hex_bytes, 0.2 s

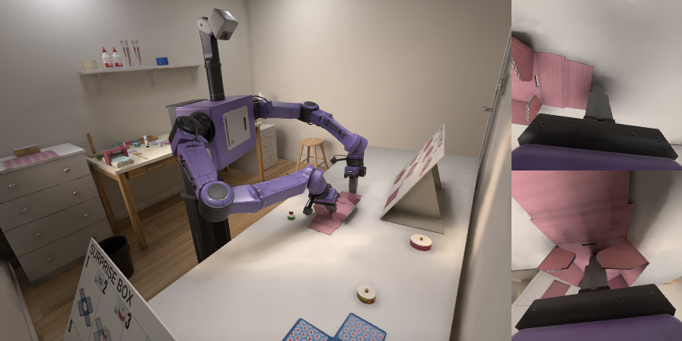R 249 532 852, 45 82 34, -74 14 65, 0. L 378 537 1001, -1 100 -2, 64 2 76, 0. Camera 552, -3 37 93, 100 9 0

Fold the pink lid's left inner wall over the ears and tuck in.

7FF800800800800800FEA7FD7F479F9537FC7FEFF5
